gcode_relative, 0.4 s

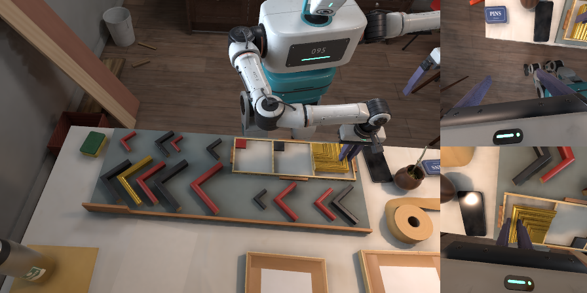R 430 74 58, 0 1 -100, -24 -97 -1, 17. L 291 365 212, 0 0 -100, 0 -100 0, 128. Base. Camera 871 -448 975, -52 8 -85, 17 99 -1

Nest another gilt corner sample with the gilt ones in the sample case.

T1 G91 G1 X0.0 Y0.0 Z0.0 A0.0 B0.0 C0.0 S30.2
